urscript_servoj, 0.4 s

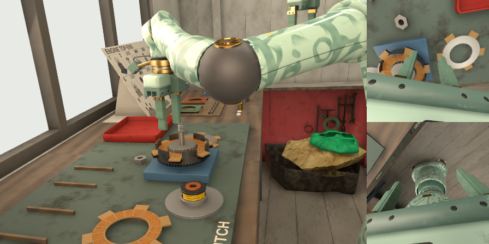R joints 144 25 -98 113 -87 102 -128, 407 -64 1023, 0 0 -100, 0 -100 0, 110. L joints 70 72 -45 104 128 -128 83, 489 433 859, 0 1 -100, 18 -98 -1, 43. Torso joints 185. Base. Camera -60 895 1081, 70 -65 -30, -69 -72 -7
servoj([2.5163, 0.4397, -1.7171, 1.9794, -1.5156, 1.7872, -2.2318]) # right
rq_move(0) # right
servoj([1.2206, 1.2607, -0.7871, 1.8176, 2.2273, -2.2381, 1.4456]) # left
rq_move(155) # left
set_torso([0.185])
set_base([0.000, 0.000, 0.0000])

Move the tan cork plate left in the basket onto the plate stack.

servoj([1.1512, 1.3159, -0.7314, 1.7568, 2.1981, -2.1973, 1.1627]) # left
rq_move(162) # left
set_base([0.000, 0.000, 0.0002])
